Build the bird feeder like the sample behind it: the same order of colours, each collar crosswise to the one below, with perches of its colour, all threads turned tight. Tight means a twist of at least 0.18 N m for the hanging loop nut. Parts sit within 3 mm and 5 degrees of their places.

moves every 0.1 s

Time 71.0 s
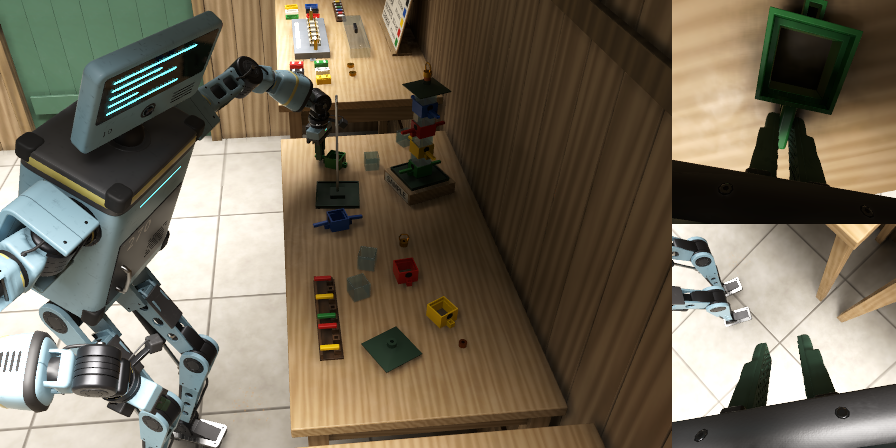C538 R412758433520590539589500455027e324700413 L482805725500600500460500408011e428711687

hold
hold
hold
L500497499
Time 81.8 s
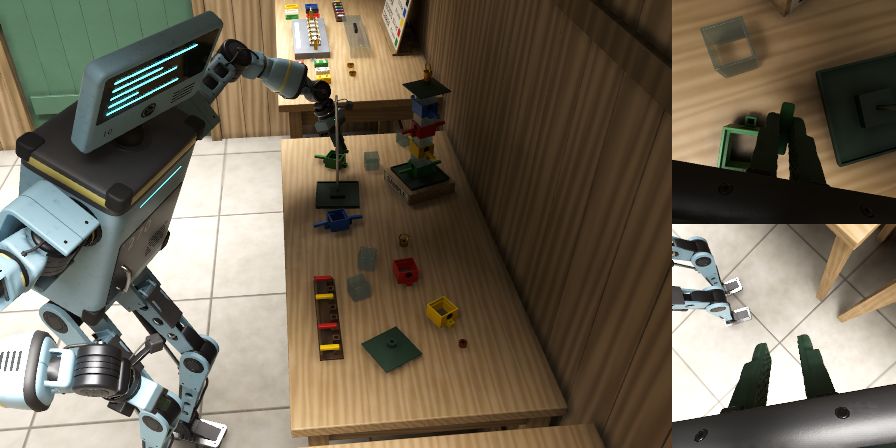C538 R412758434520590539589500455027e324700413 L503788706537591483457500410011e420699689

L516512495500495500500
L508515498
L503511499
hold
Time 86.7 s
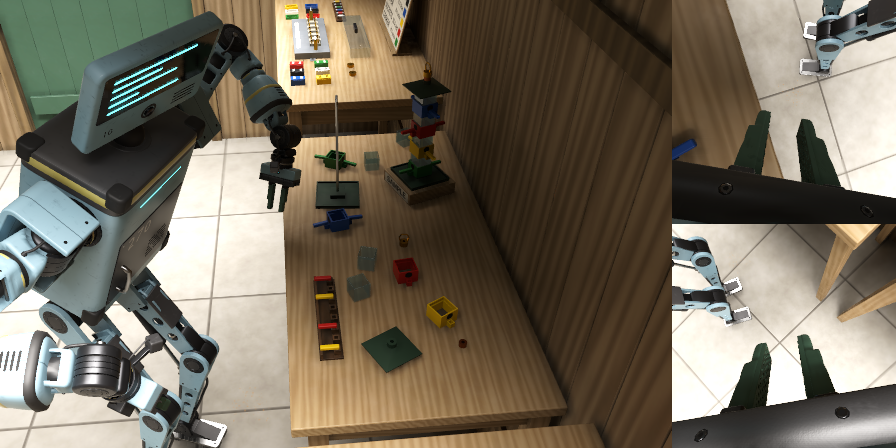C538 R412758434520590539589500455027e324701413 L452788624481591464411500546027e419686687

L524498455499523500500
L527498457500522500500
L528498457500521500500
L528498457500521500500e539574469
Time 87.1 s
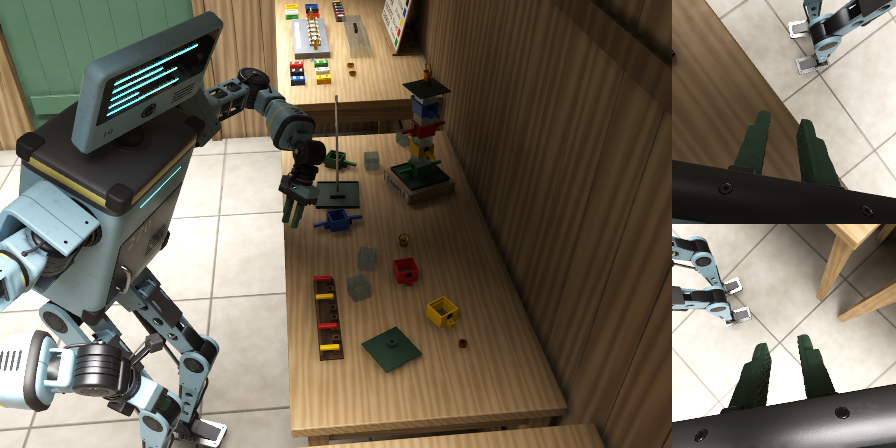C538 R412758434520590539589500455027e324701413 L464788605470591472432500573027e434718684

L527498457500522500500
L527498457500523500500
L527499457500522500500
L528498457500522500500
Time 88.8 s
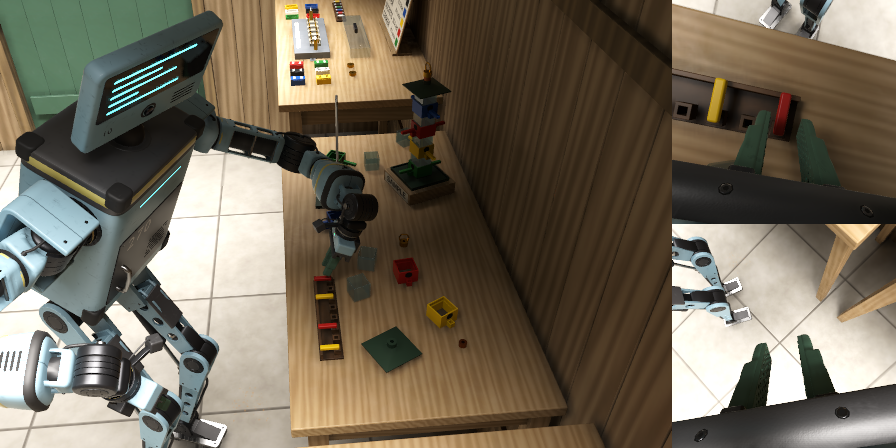C538 R412758434520590539589500455027e324700413 L488796567459591497492500600027e468743633

L493517499
L494516499
L496512499
L498507500500500500473
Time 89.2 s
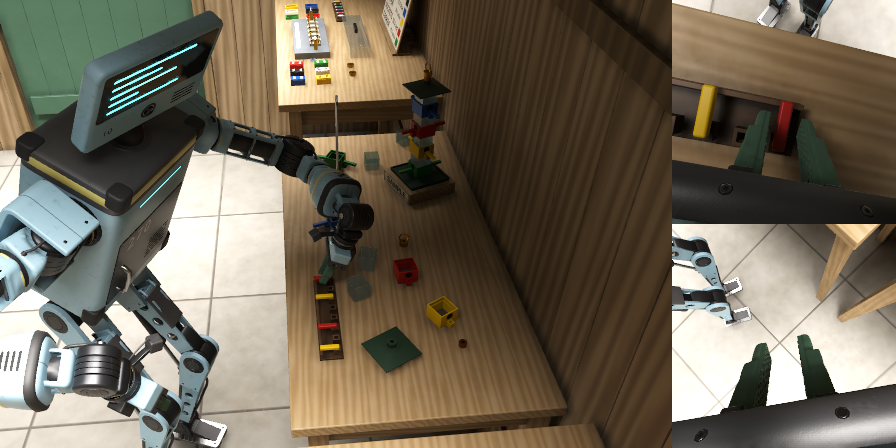C538 R412758434520590539589500455027e324700413 L486802567459591497493500600027e467746633

L499503500
hold
hold
L500498500
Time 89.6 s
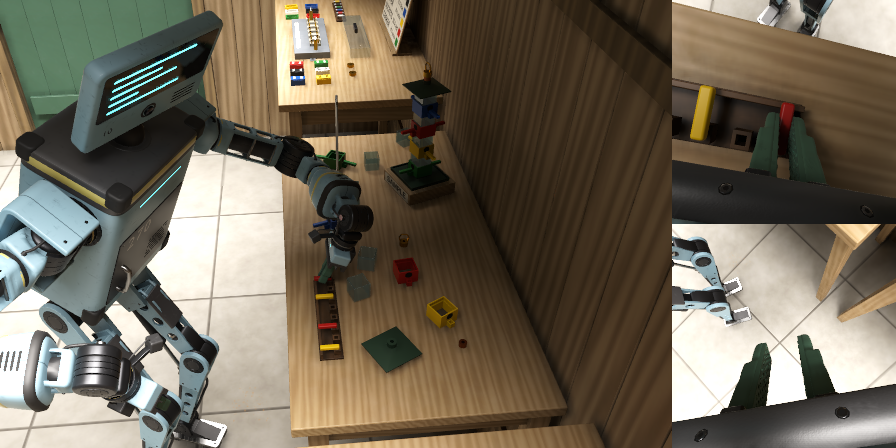C538 R412758434520590539589500455027e324700413 L485803567459591497493500600011e466746633

L500491500
L500482500
L500473500500499500500
L501469500500498500500
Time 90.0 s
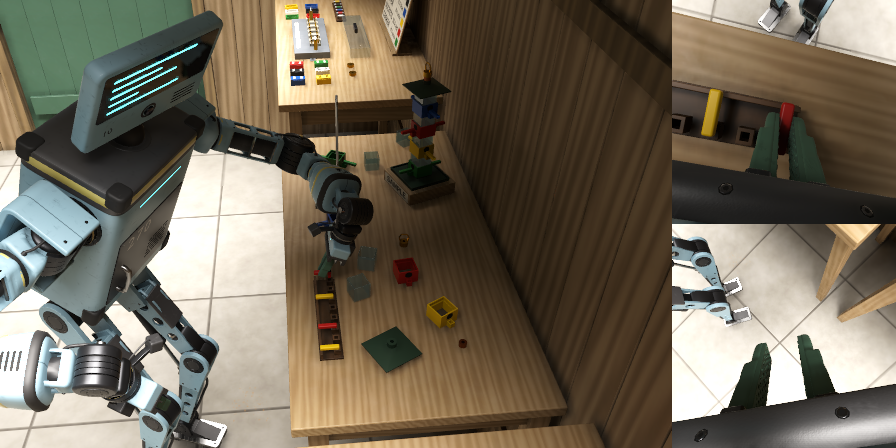C538 R412758434520590539589500455027e324700413 L485796567459591497493500600011e467744634

L502474499500493500500
L505482498500487500500
L515491497500480500500
L526497495500474500500
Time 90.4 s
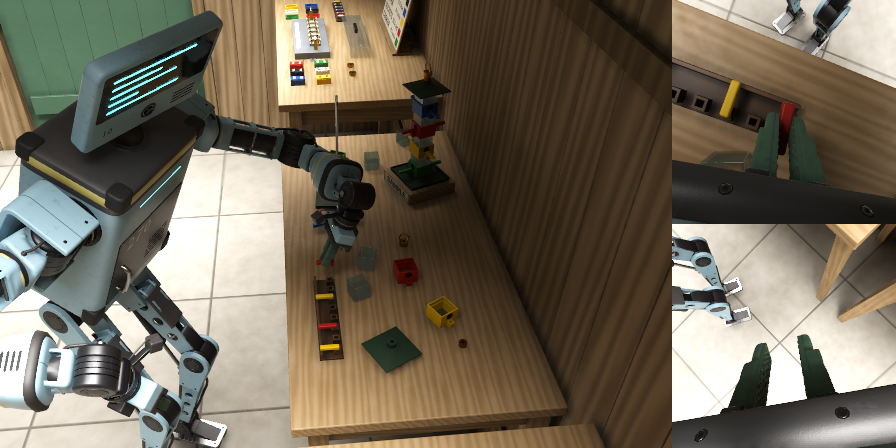C538 R412758434520590539589500455027e324700413 L489787566461592489473500596011e468741636

L533500494500471501500
L535500494500470500500
L536500494500469500500
L537500494500468500500
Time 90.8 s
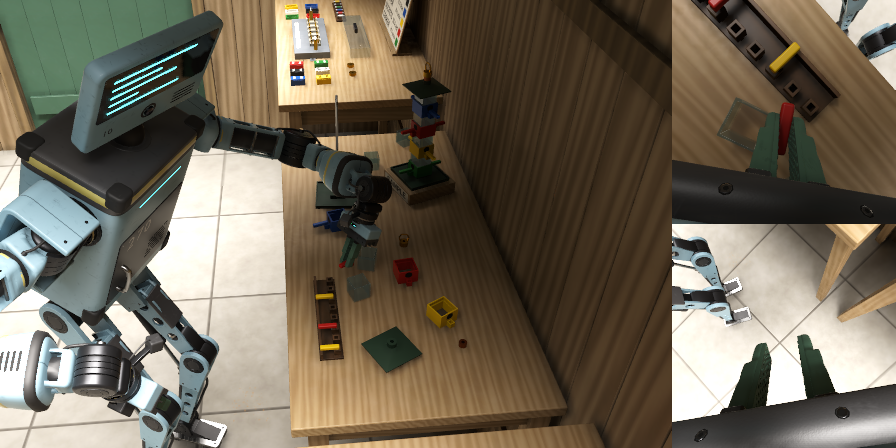C538 R412758434520590539589500455027e324700413 L504787563469591473433500575011e469740635

L537500494500468499500
L537500494500469499500
L537500495500469500500
L537500495500468500500
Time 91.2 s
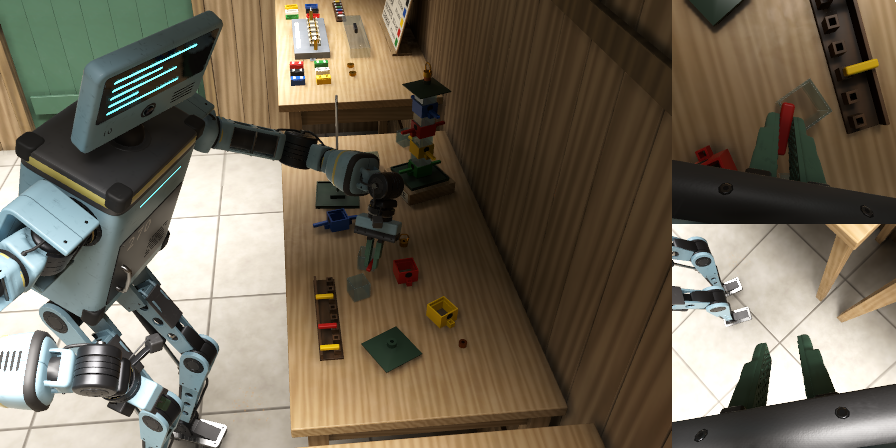C538 R412758434520590539589500455027e324700413 L520787560485591462406499535011e470740632

L537500496500469500500
L535501497500471500500
L529504497501476499500
L521508498501482499500
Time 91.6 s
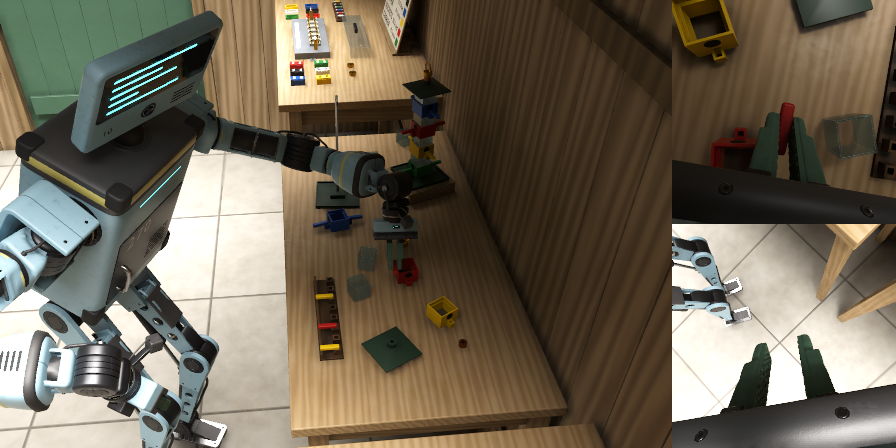C538 R412758434520590539589500455027e324700413 L535788559503591459400500492011e472739627

L512513499500490500500
L505515500500495500500
L501510500
hold
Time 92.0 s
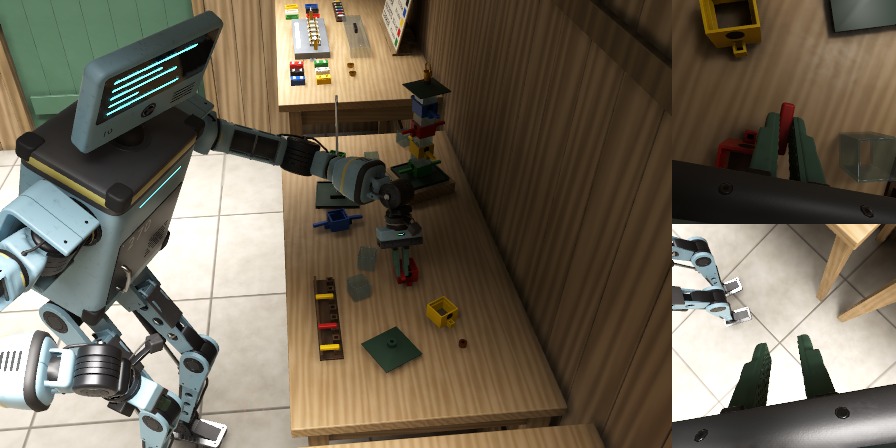C538 R412758434520590539589500455027e324700413 L539793558507591460402500482011e471741625

L500500500
hold
L502501500
L510505503
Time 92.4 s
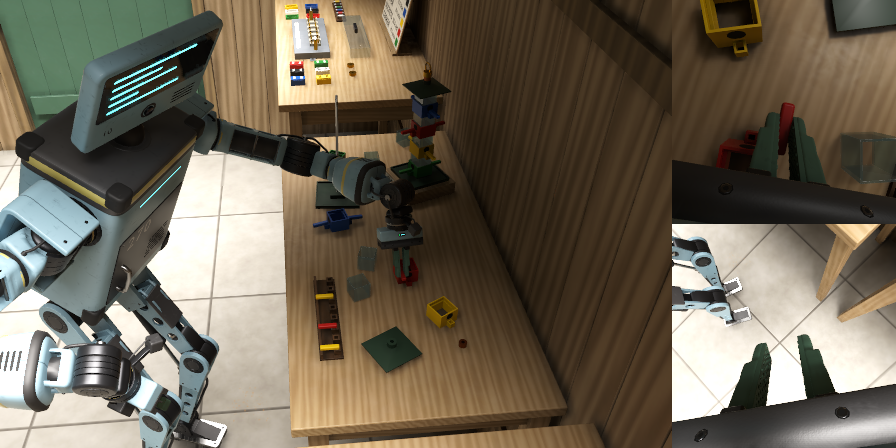C538 R412758434520590539589500455027e324700413 L539793558507591460402500482011e471741624

L517510506
L517515507
L512517505
L506513503
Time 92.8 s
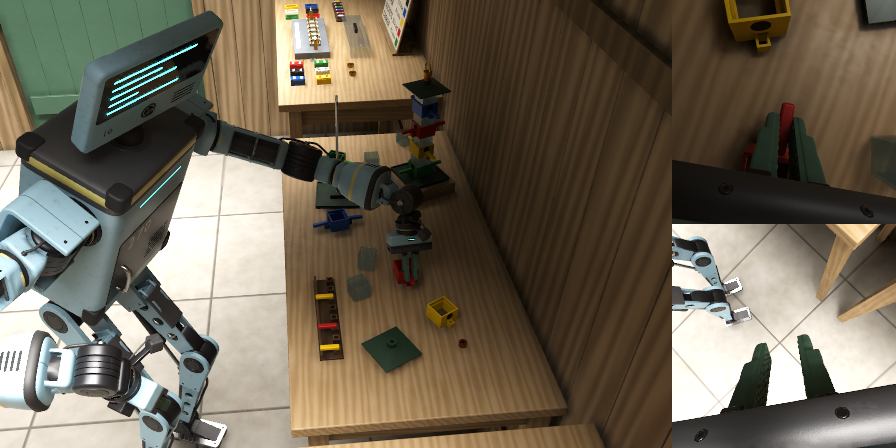C538 R412758434520590539589500455027e324700413 L546800561507591460402500482011e473740617

L503509502
L501508501
L500508500
L500510500
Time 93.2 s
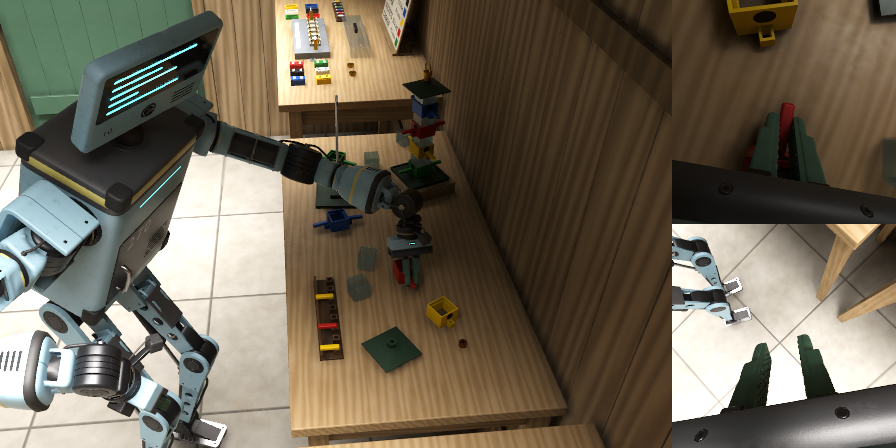C538 R412758434520590539589500455027e324700413 L546803561507591460402500482011e473741615

L499510499
L499507499
L499505500
hold
hold
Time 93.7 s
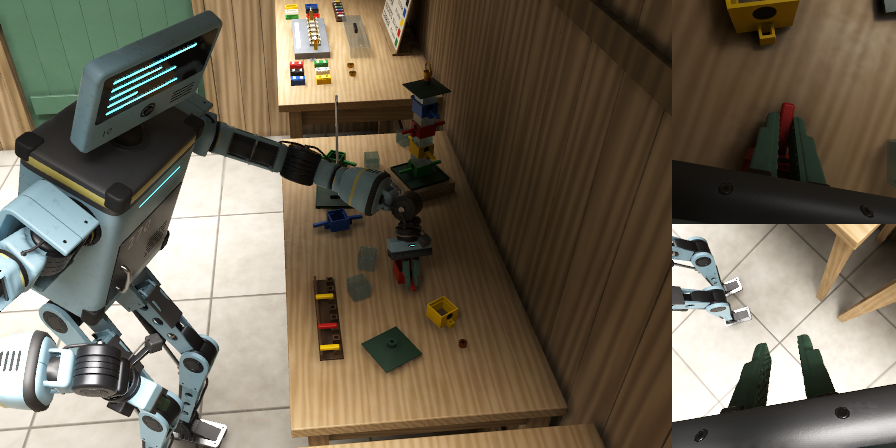C538 R412758434520590539589500455027e324700413 L546804561508591460402500482011e473741614

L499505500500500500516
hold
hold
hold
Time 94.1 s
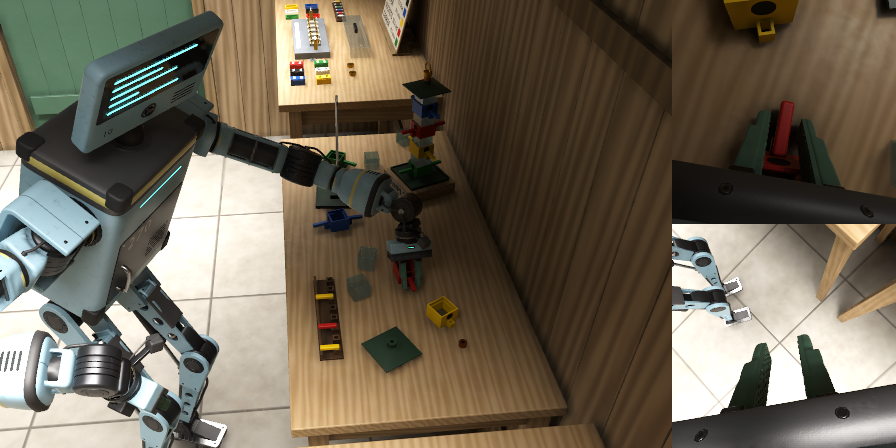C538 R412758434520590539589500455027e324700413 L546806561508591460402500482027e472742614

L500498500
L500491503
L499483506
L497477509500499501500
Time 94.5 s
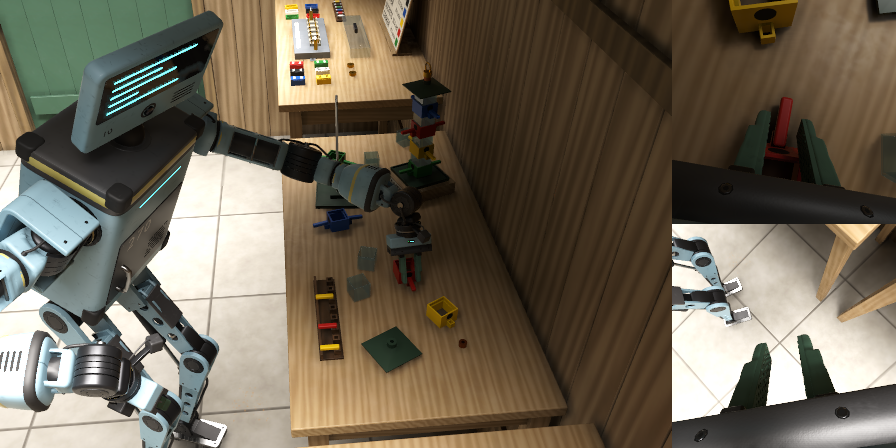C538 R412758434520590539589500455027e324700413 L546801563508591460402500482027e472741617

L495474509501498502500
L490475503502495504500
L483480494502491507500
L474483483504485511500
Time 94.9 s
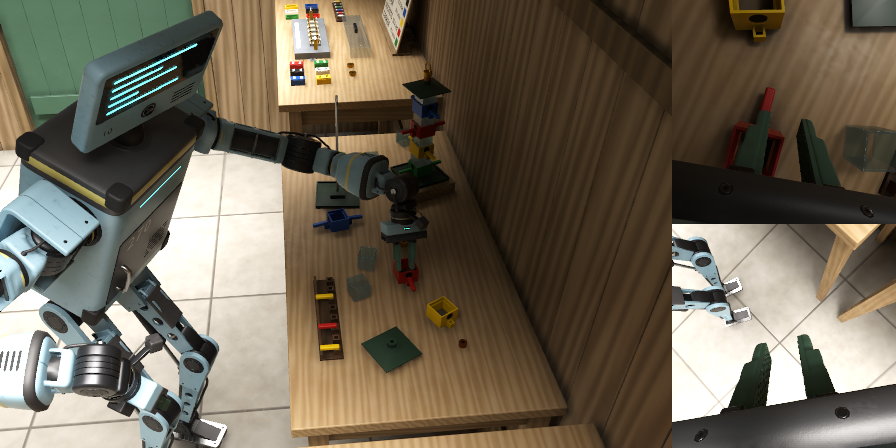C538 R412758434520590539589500455027e324700413 L540791563504593464405493471027e472738624

L467484475505480514500
L464485471507477514500
L462486470508475514500
L461489470509473513500
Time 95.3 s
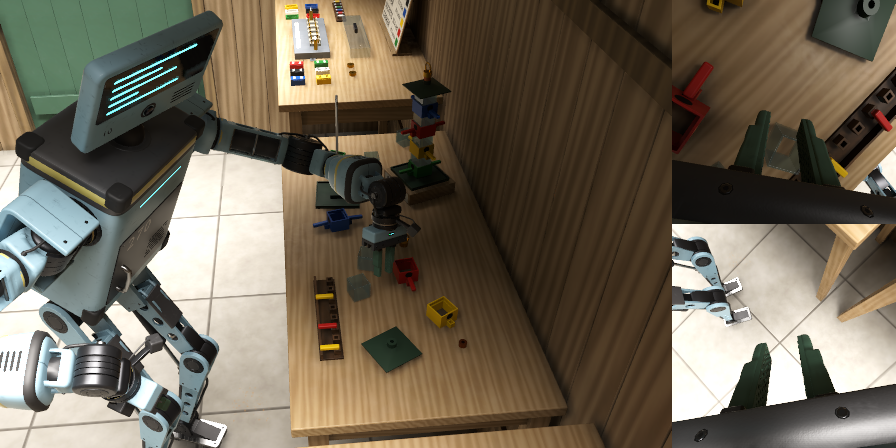C538 R412758434520590539589500455027e324700413 L523784550497597474424481438027e473738622

L461492470510472511500e500506481
L461495469510471508500
L461499469510470506500
L462503469511470504500
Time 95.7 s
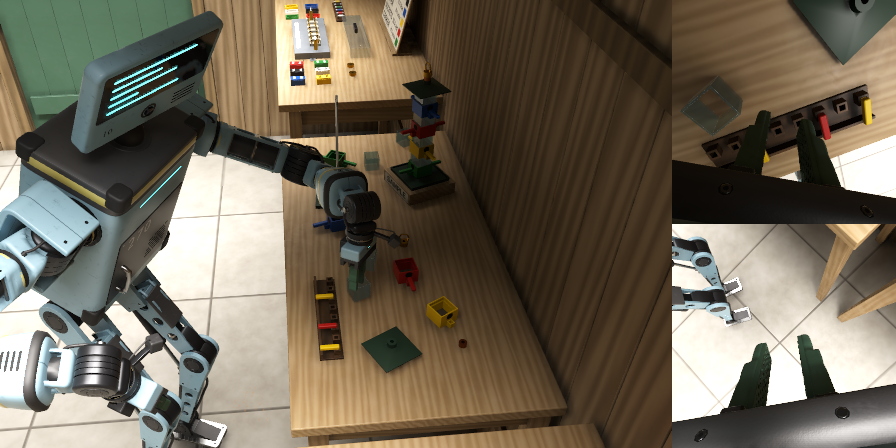C538 R412758434520590539589500455027e324700413 L506783537495599487461486409027e473740613

L462506470510470502500
L464508471509471500500
L469510474507474499500
L478514481505482498500
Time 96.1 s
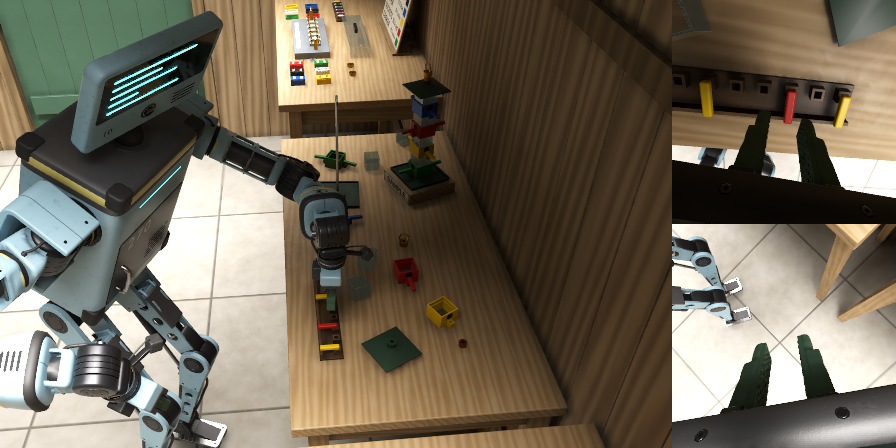C538 R412758433520590539589500455027e324700413 L491786525499600498500498400027e471744600

L487519490503489499500
L494522496501494500500
L499520499500498500500
L500513500
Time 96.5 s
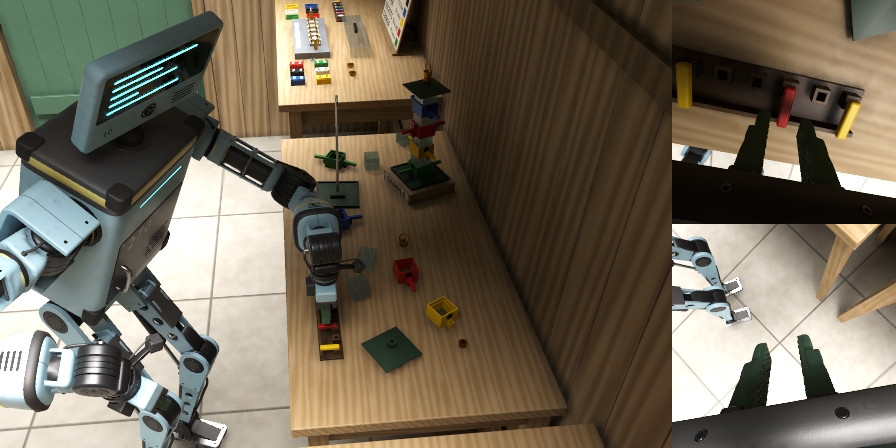C538 R412758434520590539589500455027e324700413 L489795523500600500507500400027e468748597

hold
hold
hold
L501506500
L502512499
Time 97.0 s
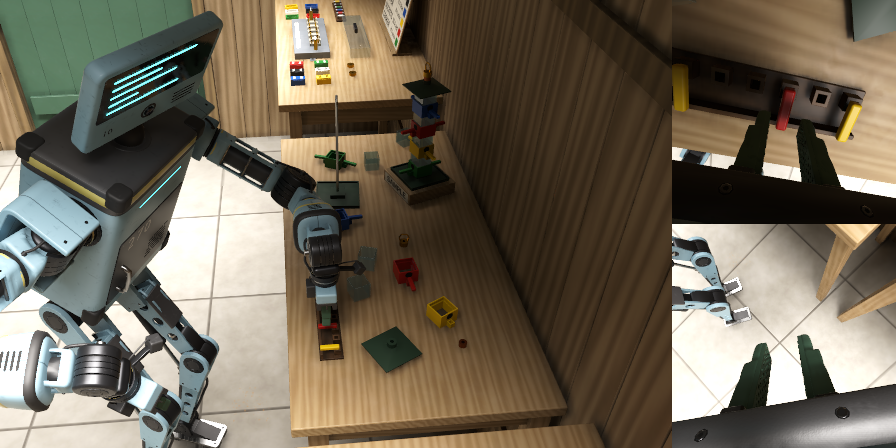C538 R412758434520590539589500455027e324700413 L489796523500600500507500400027e468749597

L501515499
L500514499
L499511500
L500507500500500500473
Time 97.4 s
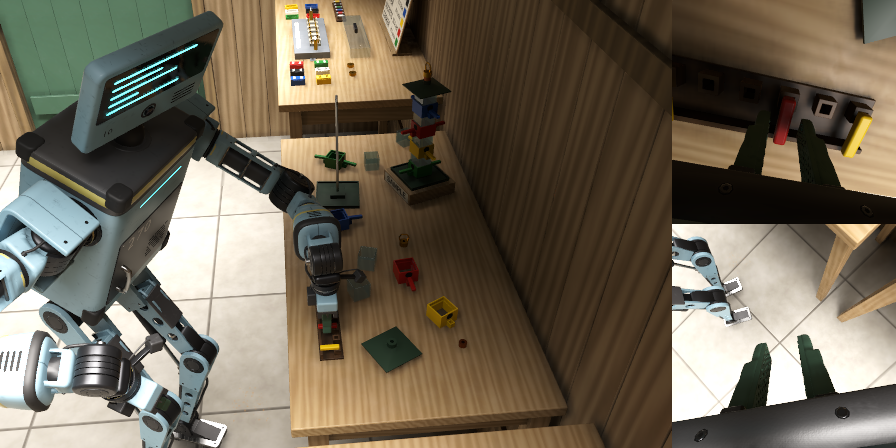C538 R412758434520590539589500455027e324700413 L489802523500600500507500400027e466751597

hold
hold
L500500500
L500499500
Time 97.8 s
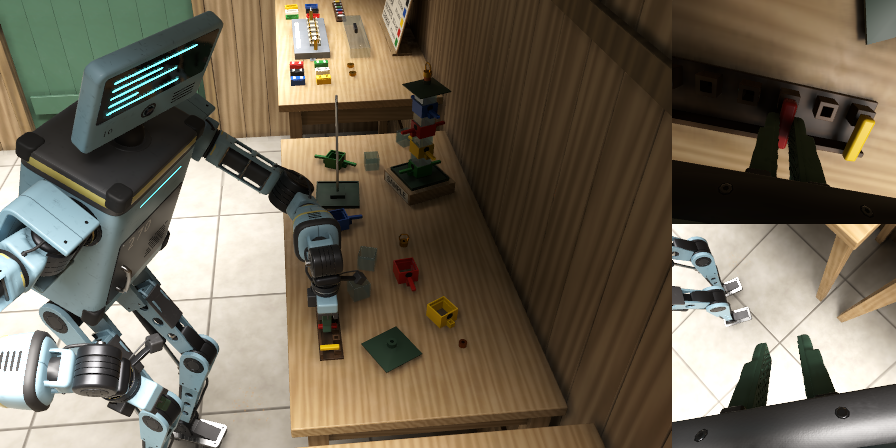C538 R412758434520590539589500455027e324700413 L489803523500600500507500400011e466751596

L500491500
L500481501
L501474502500501500500
L502471504500503500500
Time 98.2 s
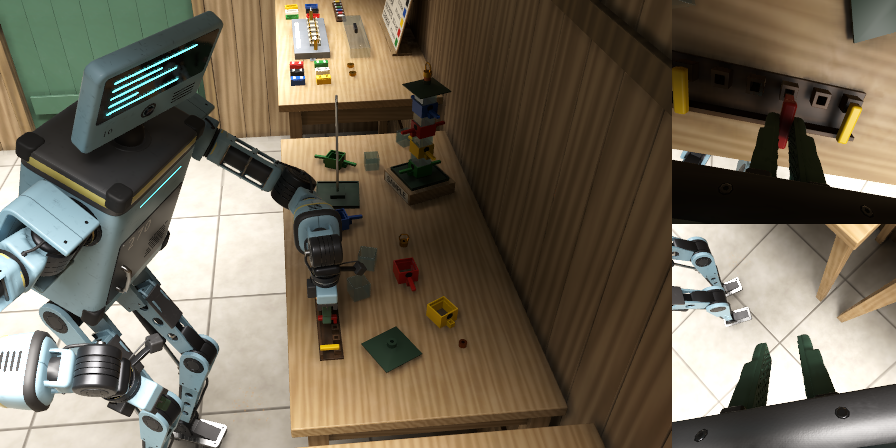C538 R412758434520590539589500455027e324700413 L490794523500600500506500400011e468749597

L508475511500507500500
L514482521500513501500
L520486532500519501500
L525486539500524500500
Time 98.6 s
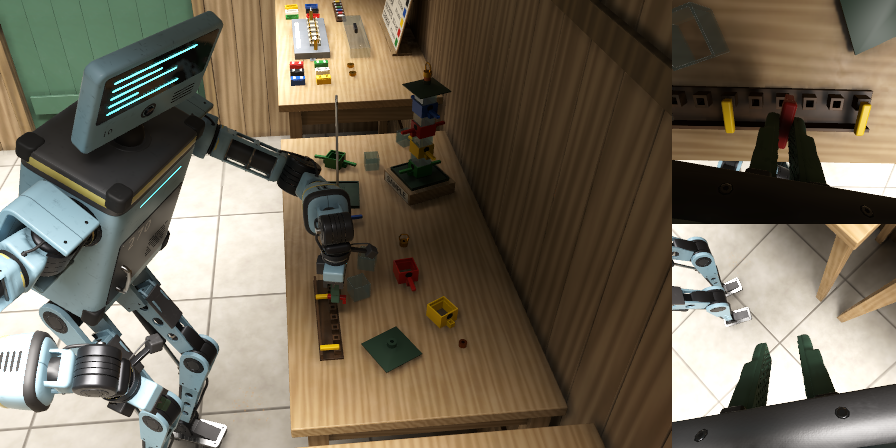C538 R412758434520590539589500455027e324700413 L497786534499600500483500401011e472743605

L527487542500526500500
L528489543500526501500
L528493543500527501500
L528495543500527500500
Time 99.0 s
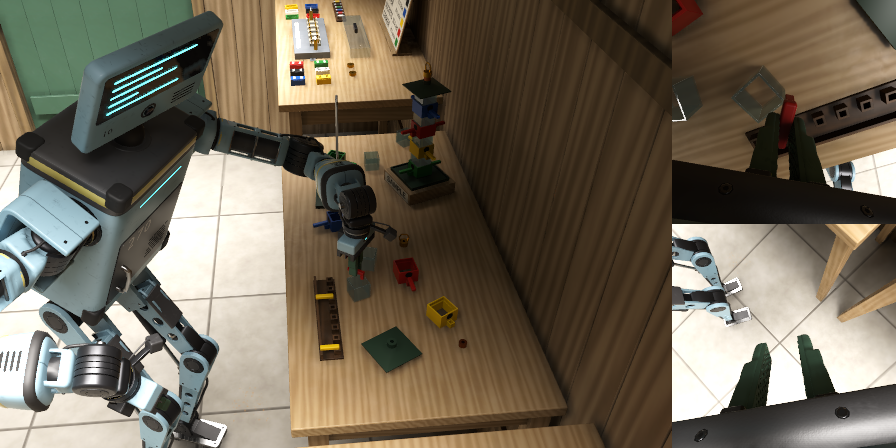C538 R412758434520590539589500455027e324700413 L509782553498600500445499416011e474737619

L528498544500527499500
L529501544499527499500
L529505543499528500500
L528508543500528500500
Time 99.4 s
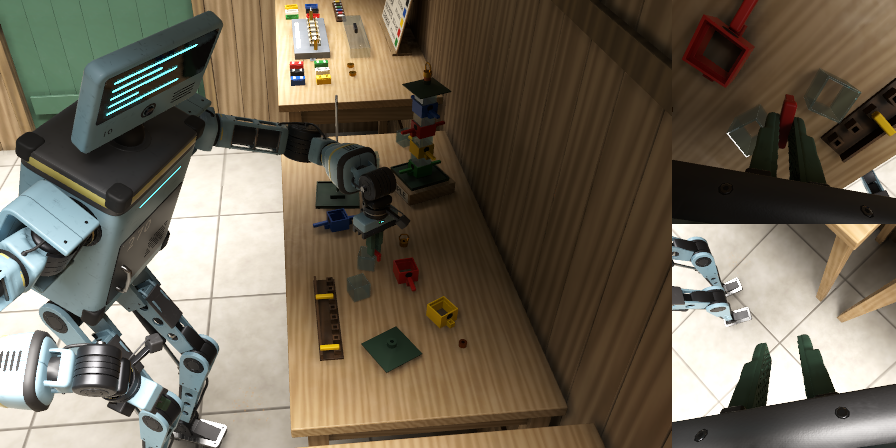C538 R412758434520590539589500455027e324700413 L522783572498600500416499446011e473733630

L527509542500527499500
L526510540499525498500
L521512532499520499500
L515514522500514499500
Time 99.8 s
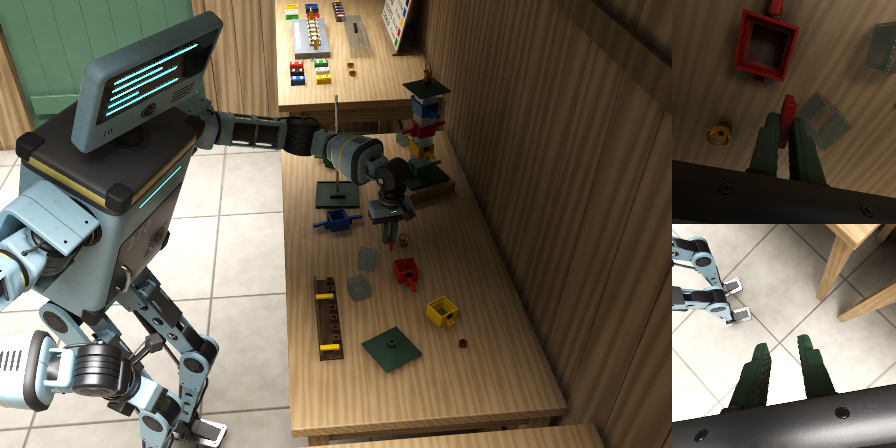C538 R412758434520590539589500455027e324700413 L533788588499600499403499476011e472731636

L508517511501508499500
L503517504500504500500
L500511500500501500500
L500504500500500500500
